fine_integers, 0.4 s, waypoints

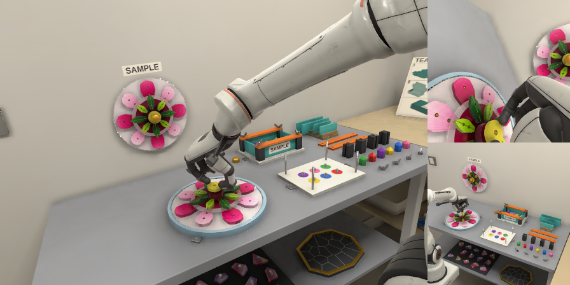R 543 111 61, 17 -28 -95, 86 51 0, 17, tips 25 39 155, 24 92 157, 9 64 89, -15 61 79, -32 59 73. Base. Camera -64 338 426, 88 -34 -34, -39 -91 -11
54311,11102,6061,14054,24735,-2362,1730,2458,3926,15509,2429,9187,15690,929,6385,8903,-1472,6106,7920,-3182,5909,7257,0,0,0

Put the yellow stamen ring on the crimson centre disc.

54243,11065,5156,14034,24735,-2304,146,2518,4867,15169,2571,8207,15285,931,6388,8894,-1503,6152,7882,-3125,5901,7264,-16,-22,0
